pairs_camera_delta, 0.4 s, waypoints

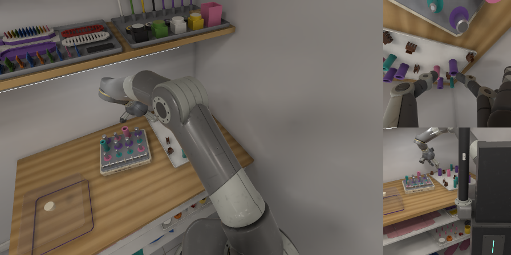R -211 -66 912, 32 28 91, -70 -57 42, 41, tips 0 -34 175, 30 125 157, 0 31 178, -30 122 159. Base. Camera 778, 0 -66 -75

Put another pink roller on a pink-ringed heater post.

position x=+109 y=-35 z=+43 rotation rx=+0.0 ry=+11.9 rz=+13.4 grip=+1 thumb thumb_x=+0 thumb_y=+0 thumb_z=+0 middle middle_x=+0 middle_y=-1 middle_z=+0 ring ring_x=+0 ring_y=+3 ring_z=-3
